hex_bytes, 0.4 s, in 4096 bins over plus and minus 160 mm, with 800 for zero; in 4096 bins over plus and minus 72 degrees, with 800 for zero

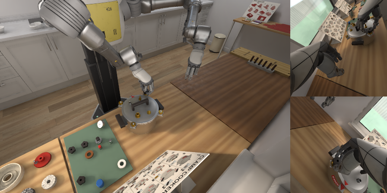R 16 544 594, 1 100 2, 78 1 -63, 25, tips 15 28 134, 25 70 135, 6 69 135, -11 46 60. L 267 471 654, 0 100 0, 30 0 96, 32, tips 15 -27 135, 26 -74 136, 7 -75 136, -11 -43 71. Base. Camera 703, 1 71 71, 100 -2 0

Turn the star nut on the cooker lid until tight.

7F77F57FF8067FFA0DC017F469187E80B89A83980088C8368008008007FC800802800800800B20800800800800800800800800800800800800800800800
